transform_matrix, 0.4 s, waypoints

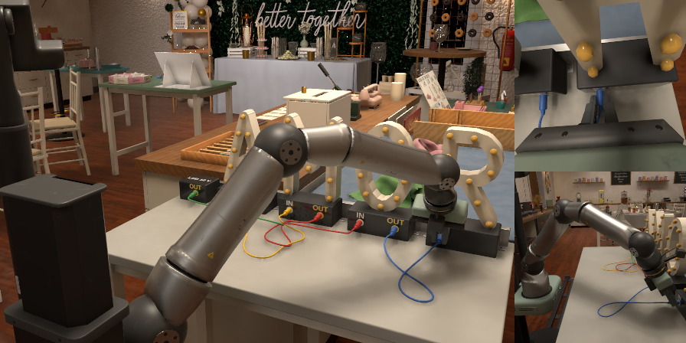R 635 -371 839, 50 1 -86, 1 -100 -1, 12. Base. Camera -549 -531 1353, 84 46 -30, 48 -88 -1
matrix: 0.865 0.007 0.502 0.635 0.000 -1.000 0.014 -0.371 0.502 -0.013 -0.864 0.839; gripper: 0.012
base: 0.000 0.000 0.000

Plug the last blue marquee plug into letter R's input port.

matrix: 0.855 0.003 0.519 0.633 -0.001 -1.000 0.007 -0.370 0.519 -0.006 -0.855 0.836; gripper: 0.000
